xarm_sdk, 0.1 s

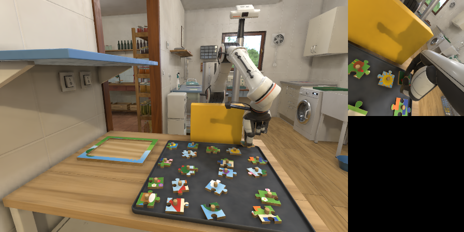R 532 133 50, -4 2 -100, -99 16 4, 0, tips 25 52 154, 26 79 156, 9 62 96, -14 57 86, -30 57 77. Base. Camera 1304 -62 377, -95 -18 -26, -18 98 -1
arm.set_servo_cartesian([532.0, 133.3, 49.6, 177.7, 0.8, -99.4])
arm.set_gripper_position(0)
arm.move_thumb(24.6, 51.9, 153.7)
arm.move_index(26.5, 79.2, 156.1)
arm.move_middle(9.0, 61.7, 95.8)
arm.move_ring(-14.1, 57.1, 86.0)
arm.move_little(-30.1, 57.1, 77.3)
base.move(0.0, 0.0, 0.0)

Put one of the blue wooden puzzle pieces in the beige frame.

arm.set_servo_cartesian([541.7, 81.3, 54.7, 177.4, 0.3, -97.9])
arm.move_thumb(25.6, 59.0, 151.6)
arm.move_index(27.3, 73.7, 153.7)
arm.move_middle(9.0, 61.7, 91.8)
arm.move_ring(-14.1, 58.1, 82.0)
arm.move_little(-30.2, 57.8, 75.1)
base.move(-0.2, -0.2, 0.0)
